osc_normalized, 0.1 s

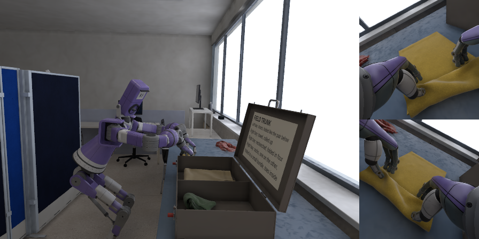R 568 -70 32, -16 18 -97, 99 9 -14, 44, tips 15 17 124, 21 76 125, 4 77 125, -13 77 122. L 600 68 37, -16 -17 -97, -99 8 15, 23, tips 15 -28 124, 21 -66 125, 4 -66 125, -13 -66 122. Base. Camera 475 -1727 543, 2 99 -12, 100 -2 3

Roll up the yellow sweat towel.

[0.002, -0.001, 0.009, 0.001, -0.019, 0.000, 0.07, 0.000, 0.000, 0.000, 0.000, 0.000, 0.000, 0.000, 0.000, 0.000, 0.000, 0.000, 0.000, 0.004, 0.001, 0.003, 0.007, -0.025, 0.000, 0.42, 0.000, -0.009, 0.000, 0.000, 0.008, 0.000, 0.000, 0.007, -0.001, 0.000, 0.000, 0.000, 0.000, 0.000, 0.000]
